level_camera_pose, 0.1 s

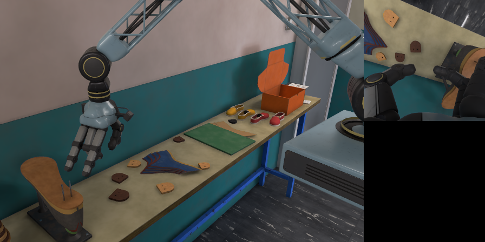R -227 471 851, 1 100 2, -40 3 -91, 40, tips 0 -32 158, 30 125 157, 0 31 160, -30 125 157. Camera 1468, 1 39 92, 100 -1 0
R443618463501600502460503409040t500500500i500500500m500500500r500500500

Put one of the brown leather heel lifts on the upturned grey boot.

R445629469500600501460501408058t500491508i500499500m500509508r500499500
